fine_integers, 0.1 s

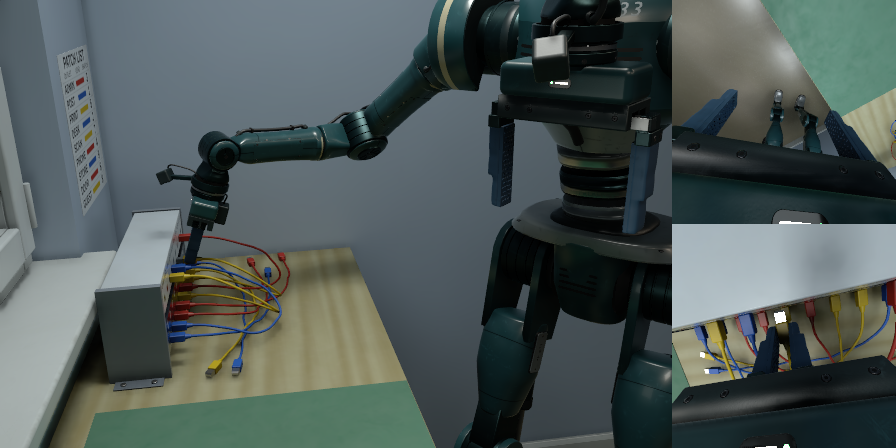R 379 -613 137, 26 -21 -94, -64 -77 -1, 14. L 524 180 426, 0 0 -100, 0 -100 0, 110. Base. Camera 1074 430 615, -68 -65 -33, -68 73 -4
37852,-61330,13677,28197,-10132,4911,1370,52376,18048,42632,31415,10,-5,11000,0,0,0

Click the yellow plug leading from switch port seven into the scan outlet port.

38560,-61917,13676,28184,-10122,4927,0,52363,18056,42643,31414,14,-5,11000,15,-14,3
